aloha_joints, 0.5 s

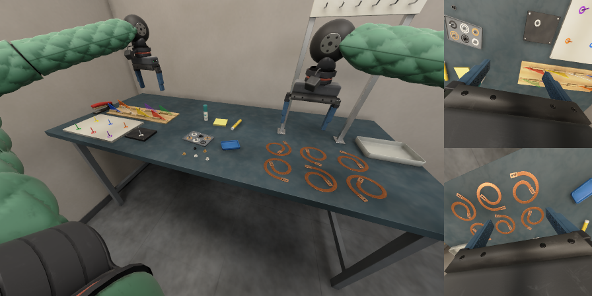R joints 107 34 -85 113 108 -98 81, 641 -26 199, 0 0 -100, 0 100 0, 110. L joints 143 74 -127 96 105 -103 19, 675 633 235, 0 0 -100, 0 100 0, 110. Torso joints 444. Camera 140 39 418, 73 32 -60, 40 -92 0
[2.503, 1.284, -2.219, 1.669, 1.826, -1.798, 0.332, 1.00, 1.865, 0.586, -1.479, 1.967, 1.891, -1.703, 1.414, 1.00, 0.444]

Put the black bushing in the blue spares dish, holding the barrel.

[2.479, 1.270, -2.207, 1.706, 1.840, -1.775, 0.373, 0.54, 1.865, 0.585, -1.479, 1.966, 1.891, -1.704, 1.414, 1.00, 0.444]
